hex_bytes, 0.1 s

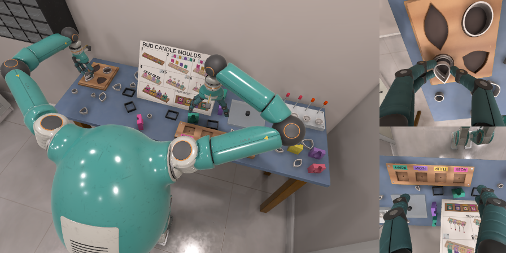R 96 718 557, 0 100 0, -98 0 18, 126, tips 0 -75 146, 12 74 147, -12 74 147. L -541 881 935, 0 100 0, 88 0 -47, 25, tips 0 22 145, 12 -19 147, -12 -22 146. Base. Camera 929, 2 83 56, 100 -3 0

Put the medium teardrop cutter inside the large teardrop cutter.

80080080080080080000080080080080080080080080080081180780080080081CEA5800800800800800800800800800800800800
